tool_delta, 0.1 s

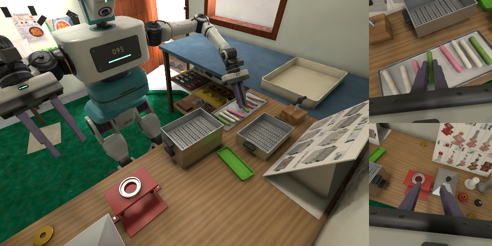R -289 329 288, 51 74 -43, -64 0 -77, 52. L 276 571 738, 27 77 -58, -91 0 -41, 15. Base. Camera 600, -2 68 73, 100 3 0

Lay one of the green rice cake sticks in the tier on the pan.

R500500500 L523512478501500499499 B500500500
